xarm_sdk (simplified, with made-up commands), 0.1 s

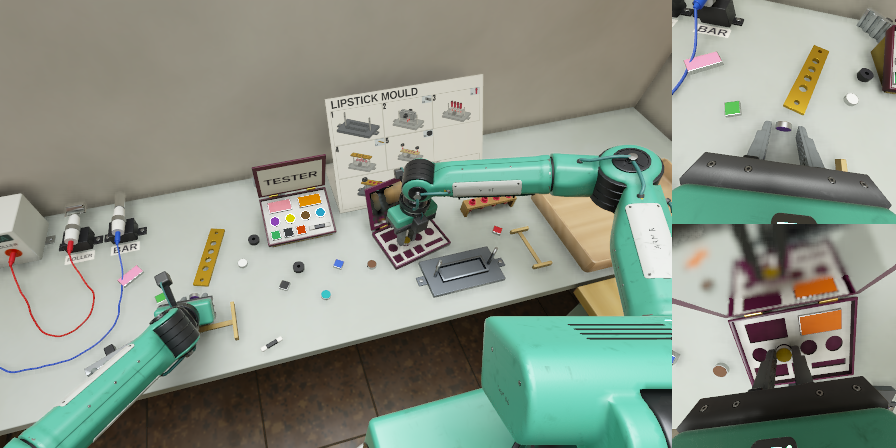R 605 -102 26, -1 1 -100, 22 -97 -1, 23. L 565 428 17, 70 -2 -71, -3 -100 0, 37. Base. Camera 56 218 886, 59 -15 -80, -25 -97 0
right.set_servo_cartesian([605.4, -101.5, 26.0, -179.4, 0.6, 12.9])
right.set_gripper_position(177)
left.set_servo_cartesian([565.2, 427.9, 16.6, -180.0, -44.6, -1.9])
left.set_gripper_position(283)
base.move(0.0, 0.0, 0.0)

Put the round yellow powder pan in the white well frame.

right.set_servo_cartesian([605.5, -101.1, 22.1, -179.3, 0.6, 12.9])
right.set_gripper_position(159)
left.set_servo_cartesian([565.2, 427.8, 16.6, -180.0, -44.6, -1.9])
base.move(0.1, -0.1, 0.0)
